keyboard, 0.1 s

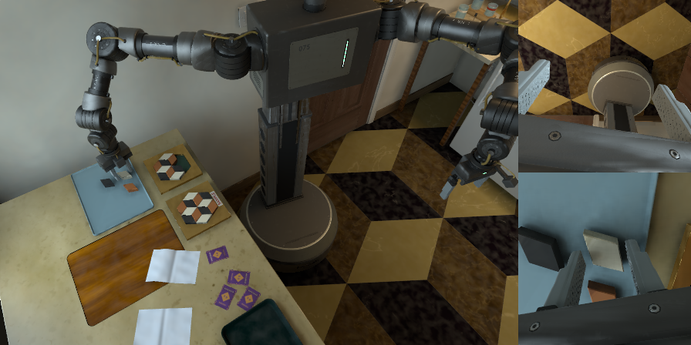R -533 1079 821, 0 100 0, 70 0 72, 44. L 580 902 611, 0 100 0, -94 0 -34, 110. Base. Camera 1108, -2 80 60, 100 2 0

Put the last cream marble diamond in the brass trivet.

R> a1 x26
